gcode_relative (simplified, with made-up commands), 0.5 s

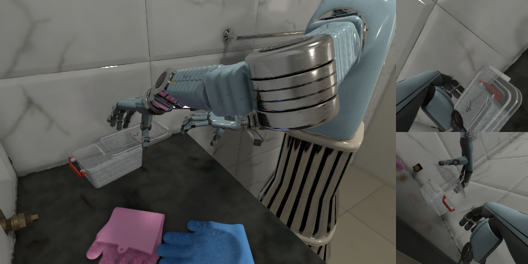R 384 142 33, 54 16 -83, 62 59 52, 108, tips 16 23 126, 25 155 127, 7 155 127, -11 156 122, -28 156 103. L 455 391 143, 9 27 -96, -96 29 -1, 108, tips 16 -19 126, 27 -158 127, 7 -158 132, -12 -164 120, -28 -156 103. Camera -16 793 509, 45 -73 -51, -84 -54 3

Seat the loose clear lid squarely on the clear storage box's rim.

T2 G91 G1 X68.4 Y34.9 Z-21.4 A0.4 B0.0 C3.5 S108.0
